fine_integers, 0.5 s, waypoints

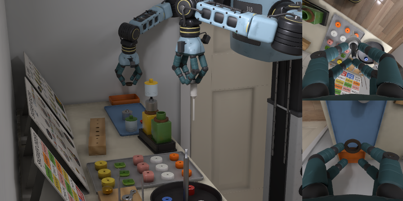R 437 -407 965, -3 -23 -97, 99 -11 0, 30, tips 19 -23 131, 19 23 131, -19 19 130, -19 -18 130. L 439 221 1122, 0 0 -100, -43 90 0, 16, tips 18 17 130, 19 -15 130, -19 -8 128, -19 6 129. Base. Camera 1055 1568 1521, -33 -90 -30, -94 35 -2
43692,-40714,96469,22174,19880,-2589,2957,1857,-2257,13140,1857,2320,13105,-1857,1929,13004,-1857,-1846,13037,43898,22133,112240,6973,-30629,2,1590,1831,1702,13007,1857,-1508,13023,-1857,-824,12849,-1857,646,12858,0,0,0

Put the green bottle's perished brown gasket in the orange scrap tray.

42891,-50381,90285,23331,18546,-2845,1456,1857,-1975,13085,1857,1940,13025,-1857,1921,13009,-1857,-1902,13032,43902,22119,112251,6973,-30621,5,139,1831,1326,12899,1857,-836,12809,-1857,-724,12816,-1857,619,12799,-2,2,0
